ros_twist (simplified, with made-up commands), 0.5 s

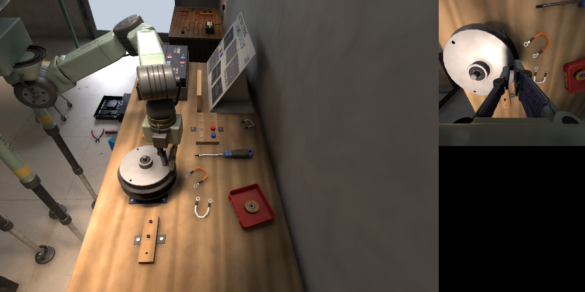R 623 -336 123, 0 0 -100, 97 -23 0, 8. Camera 649 -766 636, 18 66 -73, 98 -19 7

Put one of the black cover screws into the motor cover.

twist: {linear: {x: -0.004, y: 0.002, z: -0.003}, angular: {x: 0.00, y: 0.00, z: -0.86}}
gripper: {position: 0.005}
